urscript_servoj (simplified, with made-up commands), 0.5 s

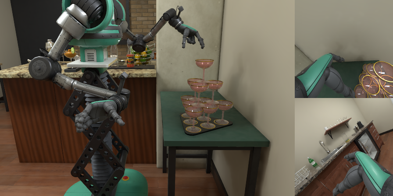R joints -41 9 13 116 112 99 0, 119 -543 215, 31 -93 -20, -92 -34 17, 96, tips 15 -12 123, 21 106 124, 4 106 125, -13 107 122, -28 104 102. L joints 39 41 -32 123 36 -88 76, 492 120 389, 14 -43 -89, -94 -33 1, 96, tips 15 13 122, 24 -101 126, 6 -106 125, -10 -40 66, -21 -39 60. Torso joints 378. Base. Camera 271 -1140 465, -3 96 -28, 100 3 -1
right: servoj([-0.7133, 0.1563, 0.2303, 2.0229, 1.9468, 1.7267, 0.0001])
right: rq_move(0)
right: set_thumb([0.015, -0.012, 0.123])
right: set_index([0.021, 0.106, 0.124])
right: set_middle([0.004, 0.106, 0.125])
right: set_ring([-0.013, 0.107, 0.122])
right: set_little([-0.028, 0.104, 0.102])
left: servoj([0.6850, 0.7131, -0.5662, 2.1479, 0.6298, -1.5287, 1.3264])
left: rq_move(0)
left: set_thumb([0.015, 0.013, 0.122])
left: set_index([0.024, -0.101, 0.126])
left: set_middle([0.006, -0.106, 0.125])
left: set_ring([-0.010, -0.040, 0.066])
left: set_little([-0.021, -0.039, 0.060])
set_torso([0.378])
set_base([0.000, 0.000, 0.0000])

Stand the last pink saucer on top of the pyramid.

left: servoj([0.6848, 0.7168, -0.5625, 2.1470, 0.6345, -1.5290, 1.3226])
left: set_index([0.024, -0.105, 0.124])
